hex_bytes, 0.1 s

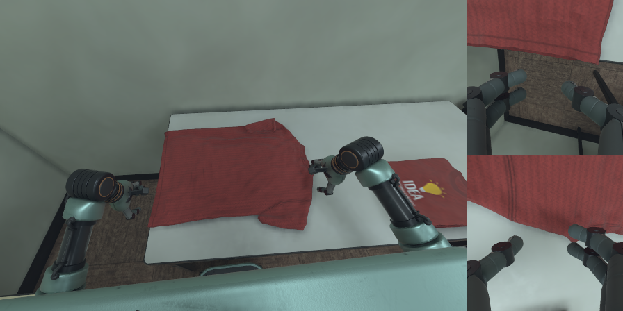R 305 598 318, -3 98 21, -13 -22 97, 50, tips 0 -34 145, 12 34 146, -12 33 146. L -333 619 244, -1 98 21, 10 21 -97, 39, tips 0 27 144, 12 -28 146, -12 -29 145. Base. Head -6 54. Camera 710, 0 81 58, 100 0 0

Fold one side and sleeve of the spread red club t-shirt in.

88D74581F8467EB8799AF80080C7FD8007F28028007EF80783E8588227C87FA802B79800800800800800800800800800800800800800800
